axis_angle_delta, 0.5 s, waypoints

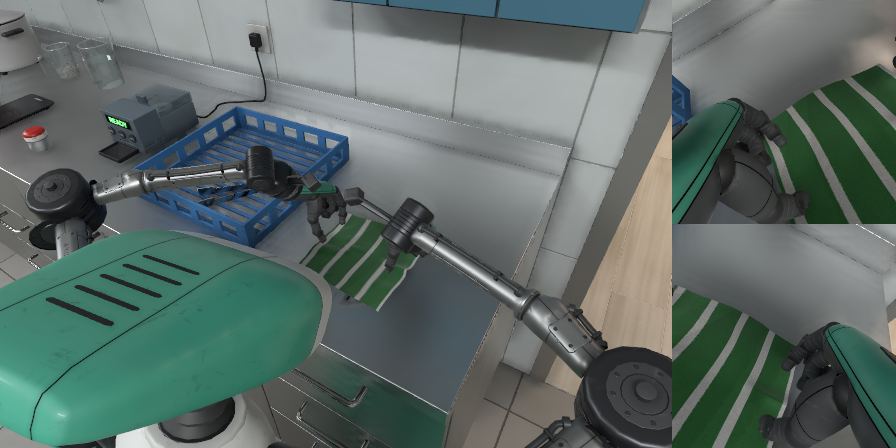R 575 -2 43, 0 26 -97, 100 -2 0, 33, tips 15 14 124, 15 80 125, 6 43 75, -10 40 66, -21 39 59. L 580 158 41, -2 -25 -97, -100 7 0, 33, tips 15 -14 124, 15 -79 125, 6 -44 75, -10 -40 67, -21 -39 60. Camera 34 -266 652, 60 45 -66, 55 -83 -7

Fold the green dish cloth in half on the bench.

right position: -0.1 -0.2 -2.6; rotation: 0.16 -0.68 -0.71 1.2; gripper: 3.3; thumb: 0.0 0.0 0.0; index: 0.0 0.0 0.1; middle: 0.0 0.0 0.0; ring: 0.0 0.0 -0.1; little: 0.0 0.0 0.0
left position: 0.1 -0.3 -2.6; rotation: -0.14 -0.86 -0.49 1.0; gripper: 3.3; thumb: 0.0 -0.1 0.0; index: 0.0 0.0 0.0; middle: 0.0 0.1 0.0; ring: 0.0 0.0 0.0; little: 0.0 0.0 0.0
